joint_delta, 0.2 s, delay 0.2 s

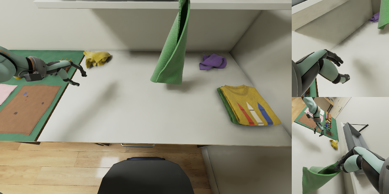R joints 125 63 -57 91 141 -102 45, 511 -81 1169, 0 0 -100, 61 79 0, 0, tips 6 42 102, 16 26 98, 3 47 107. L joints 58 106 -42 124 107 -40 42, 504 278 912, 1 -31 -95, -96 26 -10, 37, tips 12 -15 104, 18 -64 105, 4 -64 105. Torso joints 131. Base. Head 0 41. Camera 221 1 1220, 53 0 -85, 0 -100 0

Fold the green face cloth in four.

R491499502496492505490500t512533476i499489492m501480489 L487491502552354578720499t500500500i500500500m500500500 B500500500 E500500
